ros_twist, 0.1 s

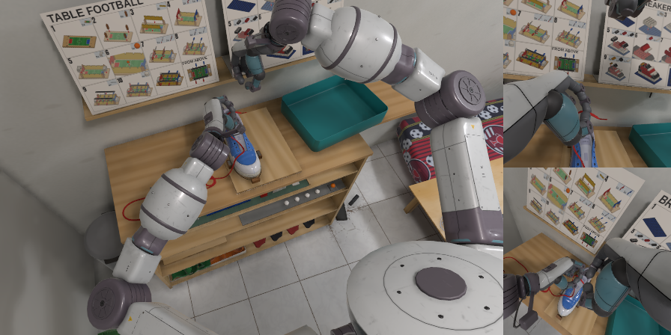R 800 40 1215, -17 14 -98, 97 21 -13, 3, tips 24 42 133, 27 75 135, 9 54 93. L 872 62 1039, 39 -63 -67, -92 -22 -33, 0, tips 25 -50 133, 32 -64 135, 9 -55 79. Base. Camera 176 271 1826, 51 -20 -84, -37 -93 0

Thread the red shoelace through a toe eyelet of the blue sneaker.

right_twist: {linear: {x: 0.000, y: 0.000, z: 0.000}, angular: {x: 0.00, y: 0.00, z: 0.00}}
right_gripper: {position: 0.003}
right_thumb: {thumb_x: 0.000, thumb_y: 0.000, thumb_z: 0.000}
right_index: {index_x: 0.000, index_y: 0.000, index_z: 0.000}
right_middle: {middle_x: 0.000, middle_y: 0.000, middle_z: 0.000}
left_twist: {linear: {x: -0.040, y: 0.102, z: -0.063}, angular: {x: 0.69, y: 0.38, z: 0.18}}
left_gripper: {position: 0.000}
left_thumb: {thumb_x: 0.000, thumb_y: 0.000, thumb_z: 0.000}
left_index: {index_x: 0.000, index_y: 0.000, index_z: 0.000}
left_middle: {middle_x: 0.000, middle_y: 0.000, middle_z: 0.000}
cmd_vel: {linear: {x: 0.000, y: 0.000}, angular: {z: 0.00}}
